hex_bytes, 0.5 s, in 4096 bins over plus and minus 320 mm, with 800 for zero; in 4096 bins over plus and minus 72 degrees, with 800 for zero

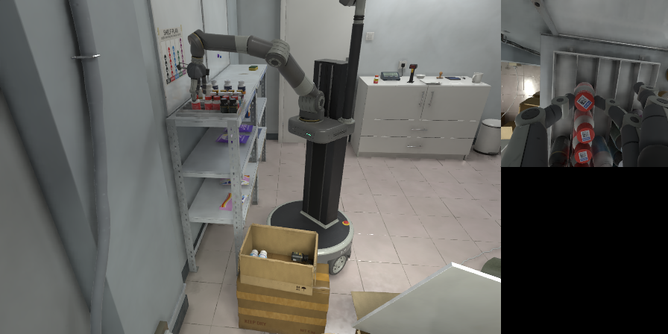R -305 392 1619, -17 98 10, 8 -9 99, 29, tips 0 -27 176, 30 95 176, 0 25 178, -30 96 176. Base. Camera 1577, -1 46 89, 100 3 0

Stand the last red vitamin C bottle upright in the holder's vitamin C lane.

7F582981D85280480FE77800800800800800800800800800800800800800800800
